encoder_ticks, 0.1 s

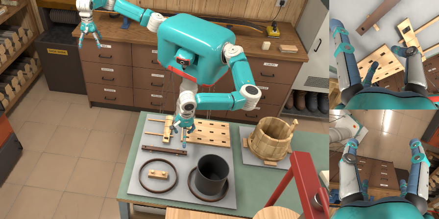R joints 97 85 -73 92 -71 104 -60, 441 -423 290, -1 -1 -100, -1 -100 1, 126, tips 0 -73 123, 72 0 123, 0 72 123, -72 0 123. L joints 71 58 -59 89 -89 95 -6, 500 286 104, -6 -5 -100, 64 -77 0, 44, tips 0 29 123, 93 0 112, 0 -29 123, -96 0 109. Torso joints 464. Base. Camera 1257 716 1060, -59 -43 -69, -62 78 5
3148,3018,1213,3092,1237,3235,1368,126,0,-73,123,72,0,123,0,72,123,-72,0,123,2851,2709,1373,3062,1033,3126,1985,44,0,29,123,93,0,112,0,-29,123,-96,0,109,464,0,0,2048

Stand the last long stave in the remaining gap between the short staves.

3148,3017,1213,3092,1237,3235,1368,126,0,-73,123,72,0,123,0,72,123,-72,0,123,2880,2601,1343,2954,996,3112,1917,45,0,29,123,96,0,108,0,-28,123,-96,0,109,464,0,0,2048
